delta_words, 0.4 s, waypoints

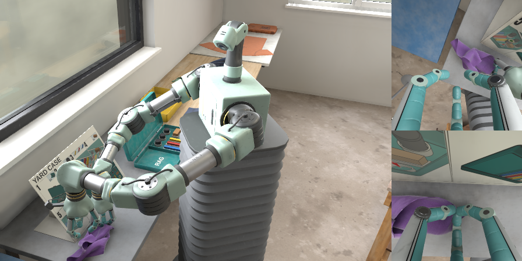R -333 1067 1017, 0 100 0, 71 0 71, 0, tips 0 -10 141, 5 3 139, -6 4 140. L -349 909 838, 0 100 0, -61 0 80, 34, tips 0 25 147, 21 -12 147, -21 -12 147. Base. Camera 1079, 2 52 86, 100 -4 0

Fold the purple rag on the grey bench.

R right 9 up 33 away 2 cw 2 open 12t500518490i479488485m521488484 L right 0 open 1t500500500i501500500m500500500 B500500500
